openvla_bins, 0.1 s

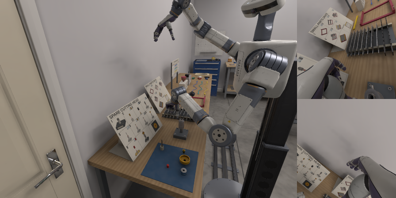R 100 -382 900, 5 93 37, -93 -9 37, 96, tips 15 -12 123, 21 106 124, 4 106 125, -13 107 122, -28 104 102. L 182 106 1009, 6 92 38, 23 35 -91, 56, tips 18 2 124, 15 -95 125, 6 -43 74, -10 -41 66, -22 -39 60. Camera 630, -5 -93 -37

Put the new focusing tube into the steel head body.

128 128 128 128 128 128 255 128 128 128 128 128 128 128 128 128 128 128 128 128 128 128 120 136 115 130 135 129 146 128 128 128 128 128 128 128 128 128 128 128 128 128 128 128
